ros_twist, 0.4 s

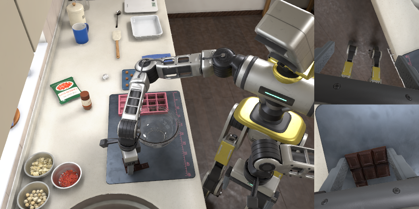R 472 -376 17, 6 -4 -100, -62 -78 0, 71. L 463 56 228, 0 0 -100, 0 -100 0, 110. Base. Camera 913 60 1011, -56 -38 -73, -56 83 0

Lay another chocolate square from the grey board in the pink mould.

right_twist: {linear: {x: 0.031, y: -0.024, z: -0.002}, angular: {x: 0.11, y: 0.16, z: 0.00}}
right_gripper: {position: 0.079}
left_twist: {linear: {x: 0.000, y: 0.000, z: 0.000}, angular: {x: 0.00, y: 0.00, z: 0.00}}
left_gripper: {position: 0.110}
cmd_vel: {linear: {x: 0.000, y: 0.000}, angular: {z: 0.000}}
